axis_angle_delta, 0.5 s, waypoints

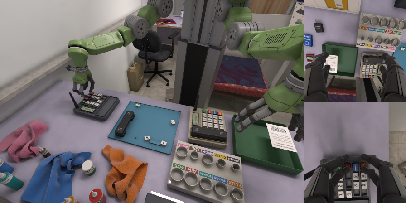R 527 -364 66, 7 -24 -97, -95 -30 0, 27, tips 18 -22 147, 18 21 147, -18 22 147, -18 -22 147. L 392 429 217, 0 0 -100, 42 -91 0, 126, tips 18 74 147, 18 -74 147, -18 -74 147, -18 74 147. Base. Camera 805 339 579, -57 -47 -68, -61 79 -3

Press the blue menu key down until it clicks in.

right position: 1.4 0.3 -0.5; rotation: 0.31 -0.92 0.22 5.7; gripper: 2.7; thumb: 0.0 0.0 0.0; index: 0.0 0.1 0.0; middle: 0.0 0.0 0.0; ring: 0.0 0.0 0.0
left position: 0.0 0.0 0.0
base: 0.0 0.0 0.0
